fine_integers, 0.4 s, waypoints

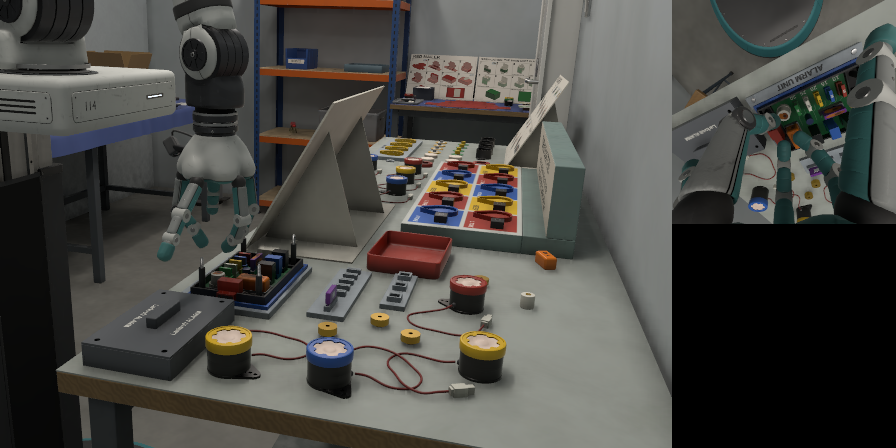R 380 -85 887, 0 1 -100, 98 18 0, 25, tips 0 -21 146, 111 -37 130, 12 16 146, -12 17 146, -113 -37 129. Base. Camera 761 -900 1168, -24 93 -28, 97 26 4
38036,-8494,88671,-20120,-24079,-66,2481,0,-2060,14606,11145,-3655,13040,1151,1626,14619,-1216,1674,14615,-11256,-3656,12914,0,0,0

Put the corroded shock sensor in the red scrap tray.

38094,-8502,84074,-20221,-23987,-51,2467,0,-1961,14606,11245,-3655,12940,1092,1547,14617,-1216,1575,14615,-11266,-3650,12905,5,1,0
